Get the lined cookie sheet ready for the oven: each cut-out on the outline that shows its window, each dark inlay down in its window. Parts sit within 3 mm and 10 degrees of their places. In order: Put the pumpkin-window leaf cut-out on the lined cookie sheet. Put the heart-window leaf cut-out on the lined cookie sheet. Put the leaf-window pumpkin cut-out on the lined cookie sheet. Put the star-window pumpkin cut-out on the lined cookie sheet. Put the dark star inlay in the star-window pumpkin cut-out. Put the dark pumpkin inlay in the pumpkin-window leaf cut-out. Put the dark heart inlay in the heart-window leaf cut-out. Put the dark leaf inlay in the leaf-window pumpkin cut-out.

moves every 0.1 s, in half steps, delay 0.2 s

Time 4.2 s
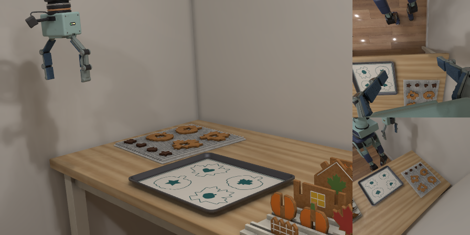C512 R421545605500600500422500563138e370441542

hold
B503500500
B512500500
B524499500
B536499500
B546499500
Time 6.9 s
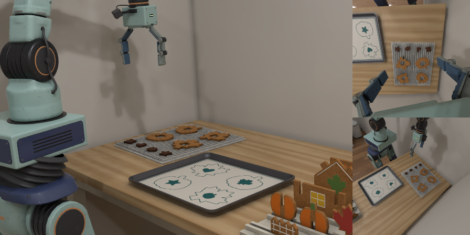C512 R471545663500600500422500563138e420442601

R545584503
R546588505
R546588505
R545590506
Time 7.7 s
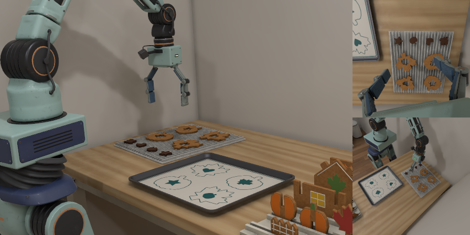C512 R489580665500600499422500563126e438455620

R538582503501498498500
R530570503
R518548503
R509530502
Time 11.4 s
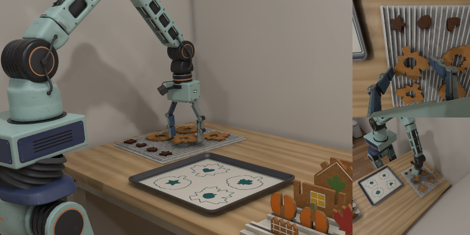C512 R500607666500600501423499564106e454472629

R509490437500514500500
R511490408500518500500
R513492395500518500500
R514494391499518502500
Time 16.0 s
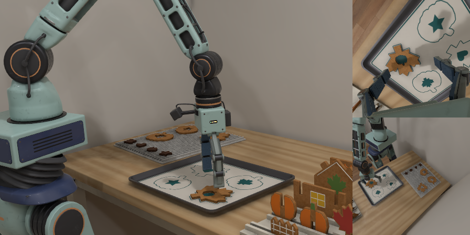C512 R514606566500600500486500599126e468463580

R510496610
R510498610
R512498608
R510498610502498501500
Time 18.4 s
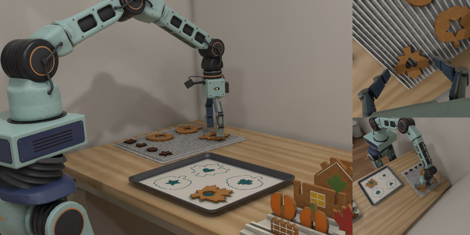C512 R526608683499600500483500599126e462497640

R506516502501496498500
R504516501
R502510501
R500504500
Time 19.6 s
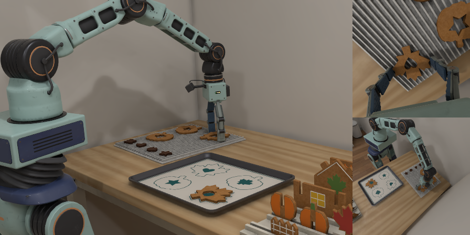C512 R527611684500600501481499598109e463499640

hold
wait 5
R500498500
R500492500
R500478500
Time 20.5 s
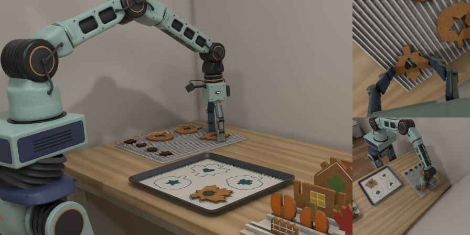C512 R527611684500600500481500598107e463499640

R500468500
R500478500
R500494500
hold
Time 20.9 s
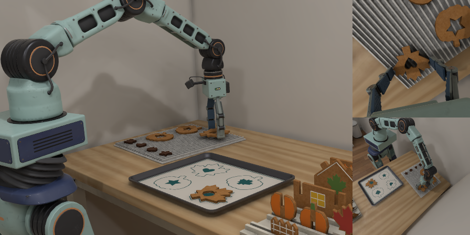C512 R527608683500600501481499598107e462497640

hold
R498496489500494500500
R497494470500486500500
R493490442500480500500
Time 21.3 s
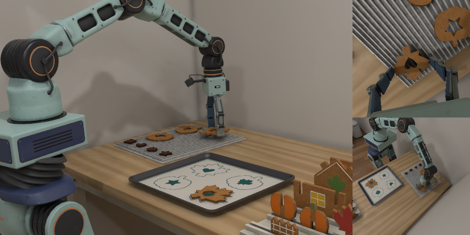C512 R526606683500600501481500598107e462496640

R488492416500476500500
R484492404500474500500
R484494398500472500500
R485496399500472500500
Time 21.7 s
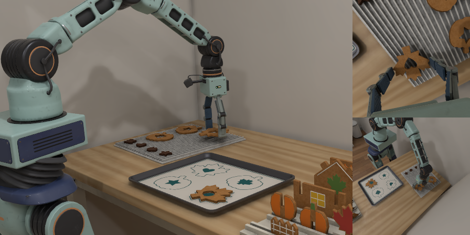C512 R525605672500600501468499595106e462487634

R485500399499472502500
R484500401497472500500
R484500401497472500500
R484502398499472502500e505470449
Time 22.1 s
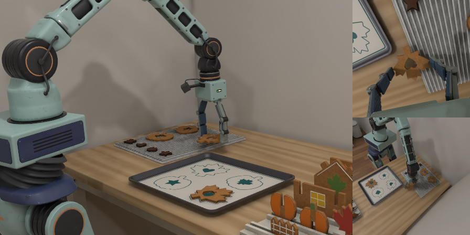C512 R522604653501600501451499587106e463475622

R485504399499474502500
R486506402499474502500
R486508402500472500500
R487510410500472500500
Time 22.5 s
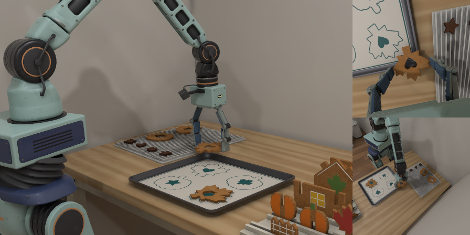C512 R518605631500600501434500575107e464468611

R488514426499474502500
R493516450497478500500
R495516474500484500500
R498508489500492500500
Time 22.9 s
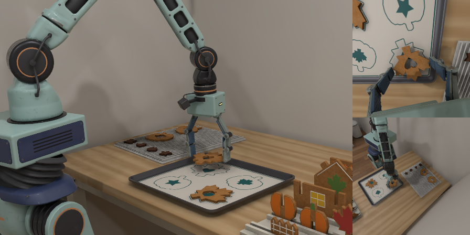C512 R515607609500600501418500558106e466465599

R500502497
hold
hold
R500508503
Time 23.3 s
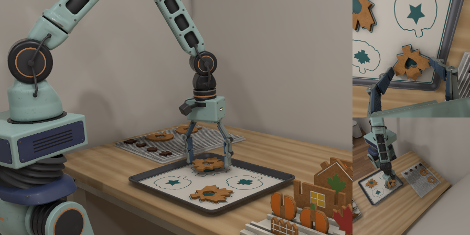C512 R514609605500600501414500551106e468466596

R500516503500502500500
R500518503
R500512500
R500508500
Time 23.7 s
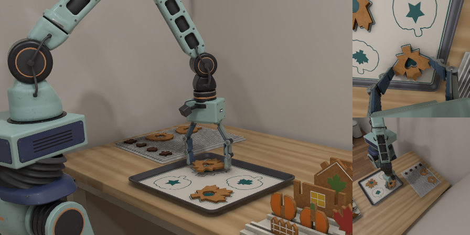C512 R514611606500600500415500552107e469467597

R500504500500500500512
R502502501
hold
hold
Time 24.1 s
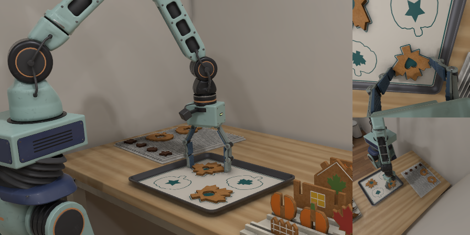C512 R514613606500600500415500552109e470468597

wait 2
R500494500
R500486500
R500476500
R498468506500500500495
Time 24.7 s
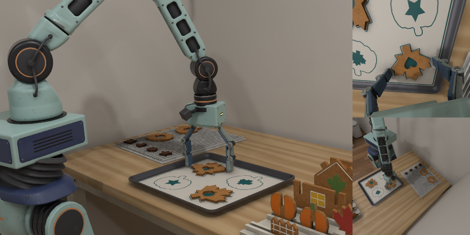C512 R514613606500600500415500552119e470468597

R487472528
R477478555500498500500
R468486576
R464490588500498500500
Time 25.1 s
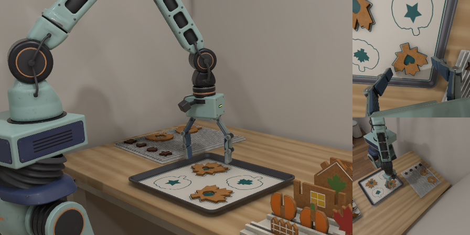C512 R513607609500600501415500552113e466464598

R462492591500498500500
R461494593500496500500
R460496595
R461498593500498500500
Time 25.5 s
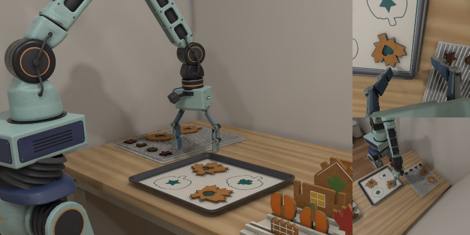C512 R506605627500600500414500551114e460463608

R461498593500498500500
R461498593500496500500
R461500593
R460502595502498501500
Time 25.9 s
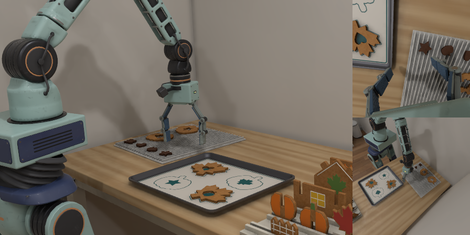C512 R498604647501600500413501549114e453464619

R460502595502496501500
R462502591
R461504593
R462506591500498500500
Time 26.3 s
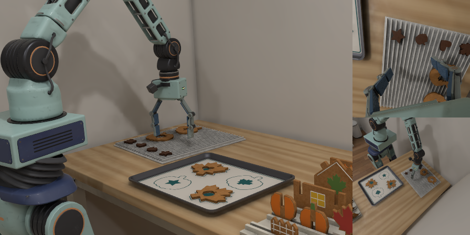C512 R489604668500600500412500547114e448467629

R465508584500496500500
R472508569503496500500
R480510547
R490510527
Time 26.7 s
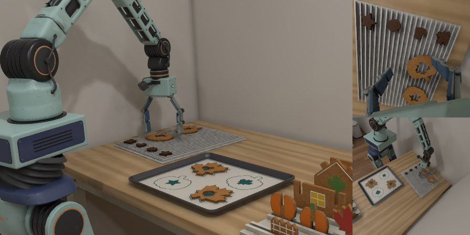C512 R482605685500600499411501546114e442473639

R496508512
hold
hold
hold
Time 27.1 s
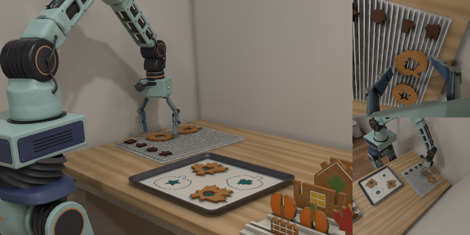C512 R478607694500600500410500544114e441477642

hold
R500508497500496500500
R500514497500492500500
R500516497
R501512498
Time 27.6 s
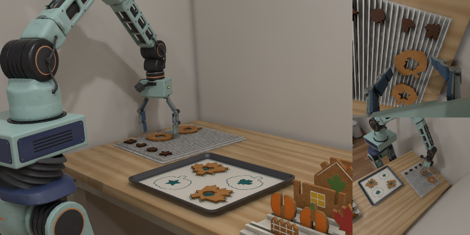C512 R478607694500600501410500544114e441477642

R500508500
hold
hold
R500500500499500502480
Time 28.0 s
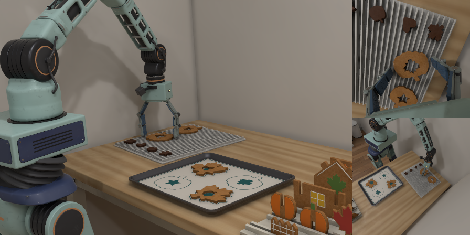C512 R478610694500600500409500541114e442478643

hold
R500502500500500500500
R498500499
hold
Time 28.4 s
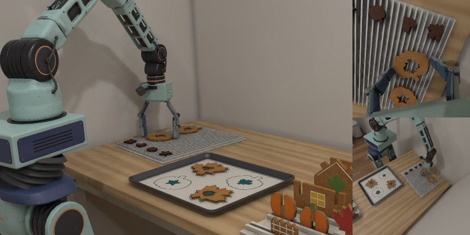C512 R478610694500600500409500541111e442479643

hold
hold
hold
hold
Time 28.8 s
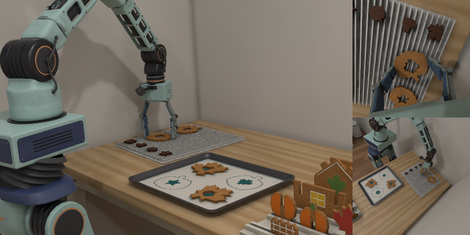C512 R478610694500600500409500541095e442479643

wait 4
R500498500
R500492500
R502478501
R502470501
R500478500
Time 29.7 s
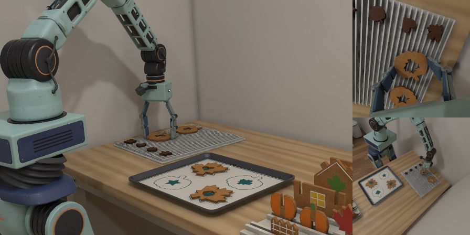C512 R478610694500600500409500541094e442478643

hold
hold
hold
R507496488500502500500
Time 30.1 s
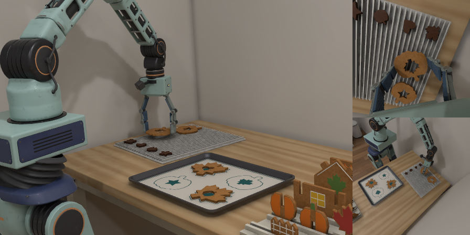C512 R478605694500600500409500541094e441476641

R513492472500506500500
R528488446500512500500
R538488421500516500500
R546492407500516500500
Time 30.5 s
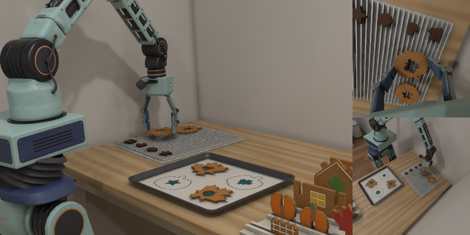C512 R479605691500600500410500543094e442474640

R548494401499516502500
R548496401499516502500
R548496401500516500500e520482460
R548496401498516499500e520484460
